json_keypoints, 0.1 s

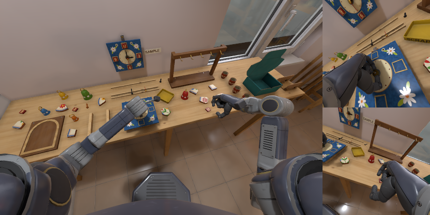R 435 -267 991, -1 34 -94, 98 17 6, 19, tips 17 23 107, 17 71 107, 6 43 74, -9 40 66, -21 39 59. L 491 131 888, 0 -1 -100, -89 -46 1, 9, tips 17 -29 107, 18 -64 108, 7 -44 74, -10 -41 65, -22 -39 59. Base. Head 0 55. Camera 105 -1 1488, 57 0 -82, 0 -100 0
{"right": {"points": [435.4, -308.5, 1103.2, 415.5, -270.7, 989.4, 453.7, -263.9, 991.6], "thumb": [16.6, 23.1, 106.6], "index": [17.1, 70.6, 107.5], "middle": [6.5, 43.4, 74.1], "ring": [-9.5, 40.0, 65.8], "little": [-21.1, 39.3, 59.3]}, "left": {"points": [491.2, 133.0, 1007.8, 478.1, 124.5, 887.9, 504.1, 137.9, 887.7], "thumb": [17.3, -29.4, 106.7], "index": [17.6, -63.7, 108.0], "middle": [6.7, -43.6, 74.1], "ring": [-9.7, -40.7, 65.4], "little": [-21.7, -38.6, 59.1]}, "base": [0.0, 0.0, 0.000], "head": [-0.002, 0.959]}

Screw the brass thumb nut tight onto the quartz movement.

{"right": {"points": [435.7, -308.9, 1103.0, 415.8, -270.9, 989.2, 454.1, -264.2, 991.5], "thumb": [16.6, 22.9, 106.7], "index": [17.0, 70.7, 107.5], "middle": [6.5, 43.4, 74.2], "little": [-21.0, 39.3, 59.5]}, "left": {"points": [489.5, 130.2, 1007.1, 479.8, 121.8, 887.1, 499.1, 139.6, 887.2], "thumb": [17.3, -29.4, 105.7], "index": [17.6, -61.7, 107.0], "middle": [5.7, -43.6, 74.1], "ring": [-9.7, -40.6, 66.4], "little": [-20.7, -38.6, 59.1]}, "base": [0.1, 0.2, 0.000]}
